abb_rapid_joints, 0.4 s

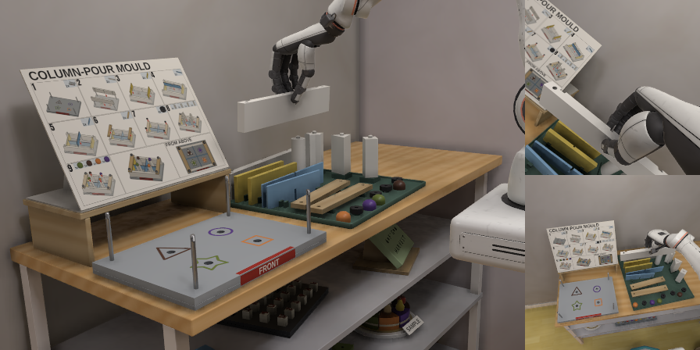R joints 14 9 104 30 29 -56, 709 -78 272, 19 2 -98, 98 10 19, 17, tips 21 46 177, 29 85 178, 6 83 177, -18 80 172, -39 81 155. Torso joints 572. Base. Camera -174 1159 426, 60 -76 -23, -79 -61 -4
MoveAbsJ [14.2,8.6,104.3,29.7,29.3,-55.8], vmax, fine, tool0;
g_MoveTo 16.6;
Set_thumb [21.5,46.0,176.7];
Set_index [29.1,84.8,178.3];
Set_middle [5.5,83.1,177.1];
Set_ring [-18.2,80.4,172.5];
Set_little [-38.7,81.3,155.4];
Set_torso [572.3];
Set_base [0.0,0.0,0.0];

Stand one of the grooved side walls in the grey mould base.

MoveAbsJ [13.8,-7.7,117.5,23.2,33.0,-50.6], vmax, fine, tool0;
g_MoveTo 1.7;
Set_thumb [21.5,69.0,168.7];
Set_index [29.0,71.6,174.1];
Set_middle [5.8,79.2,175.4];
Set_ring [-17.8,77.3,171.3];
Set_little [-39.0,81.8,155.4];
